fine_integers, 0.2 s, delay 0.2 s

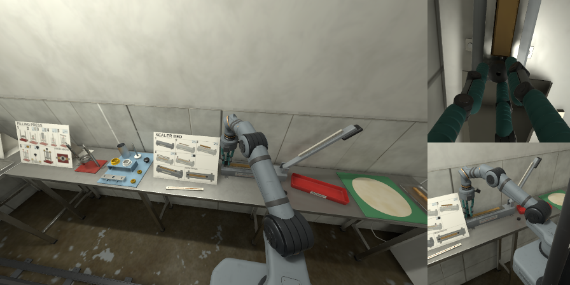R 678 180 94, 0 3 -100, -65 -76 -2, 28. Camera 25 180 775, 77 10 -63, 13 -99 0
67784,18010,9450,-29276,10726,140,2788

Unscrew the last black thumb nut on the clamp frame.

67798,17909,9452,-31063,4787,83,2170
